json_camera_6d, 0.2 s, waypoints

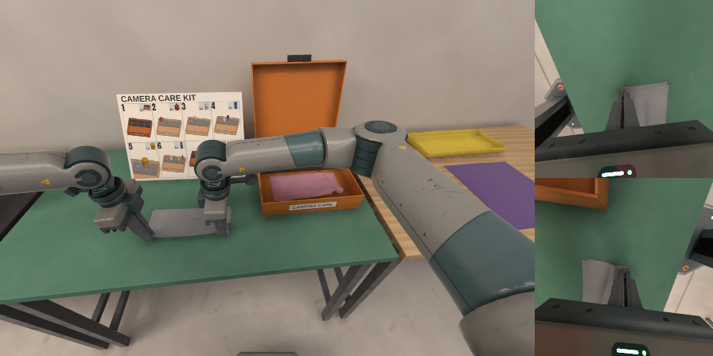R -135 152 624, -8 73 68, 9 69 -72, 3. L -342 164 611, 8 72 69, -9 -69 72, 3. Base. Head 0 44. Camera 558, 0 -72 -69
{"right": {"position": [-0.135, 0.152, 0.624], "rotation": [0.992, -0.005, 0.123, 0.092, 0.688, -0.720], "gripper": 0.003}, "left": {"position": [-0.342, 0.164, 0.611], "rotation": [-0.993, 0.119, -0.013, -0.092, -0.688, 0.720], "gripper": 0.003}, "base": [0.000, 0.000, 0.000], "head": [-0.001, 0.760]}

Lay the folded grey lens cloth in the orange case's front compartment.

{"right": {"position": [-0.135, 0.141, 0.617], "rotation": [0.992, -0.005, 0.122, 0.093, 0.687, -0.721], "gripper": 0.000}, "left": {"position": [-0.342, 0.153, 0.603], "rotation": [-0.993, 0.120, -0.012, -0.091, -0.689, 0.719], "gripper": 0.006}, "base": [0.000, 0.000, 0.000], "head": [-0.003, 0.758]}
